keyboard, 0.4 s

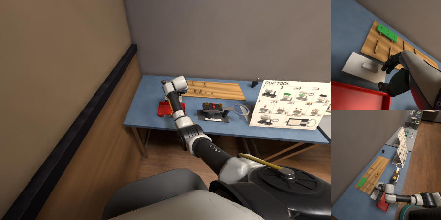R 98 590 627, 0 100 0, 30 0 95, 28, tips 15 25 124, 23 68 125, 6 68 125, -10 40 63, -21 39 59. Base. Head -15 50. Camera 663, 0 77 64, 100 0 0

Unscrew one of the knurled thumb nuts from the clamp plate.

> d11 f2 s9 e4 ring 0 0 2
